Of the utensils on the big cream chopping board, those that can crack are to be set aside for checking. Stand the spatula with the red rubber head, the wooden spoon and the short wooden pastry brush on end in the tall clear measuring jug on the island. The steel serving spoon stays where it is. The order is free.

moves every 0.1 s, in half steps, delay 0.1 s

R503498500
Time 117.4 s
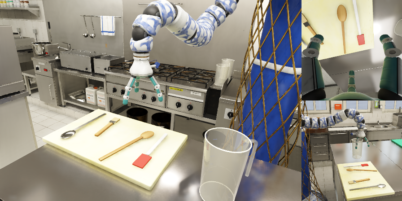C522 R490574443500600500528500404142t500418647i571541647m429541647e539512486

R503494500
R503480500e497482500
R503462500e498462501
R504448499e498448501
R503448500e498448501
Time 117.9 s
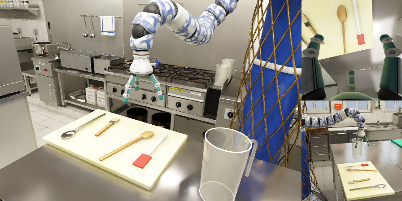C522 R490571443500600500528500404142t500418647i571541647m429541647e539509486

R503458500e497458500
hold
R503490500
hold
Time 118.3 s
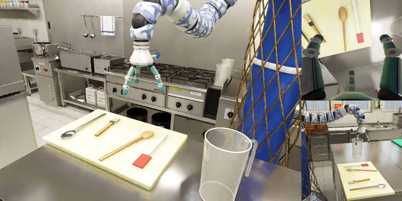C522 R490564443500600500528500404142t500418647i571541647m429541647e539501486

hold
R496500508497506502500t500512500i490494500m510494500
R492504519494514502500
R483510534490522503500t500511499i491495499m509495499
